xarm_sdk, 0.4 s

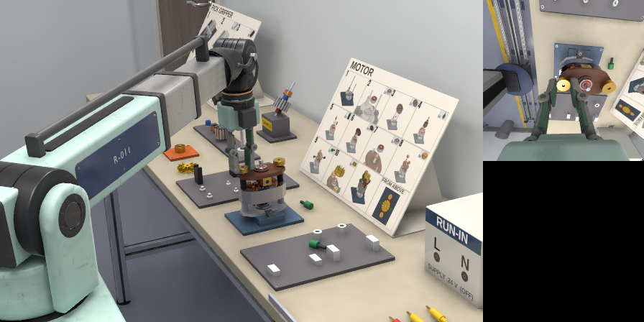R 547 451 130, 1 1 -100, 99 11 1, 23. Base. Camera -27 -997 729, 34 87 -36, 92 -39 -6
arm.set_servo_cartesian([546.8, 450.6, 130.5, 179.4, -0.3, 96.3])
arm.set_gripper_position(207)
base.move(0.0, 0.0, 0.0)

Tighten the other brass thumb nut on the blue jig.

arm.set_servo_cartesian([546.7, 450.6, 129.8, 179.4, -0.4, 95.9])
arm.set_gripper_position(297)
base.move(0.0, 0.2, 0.0)
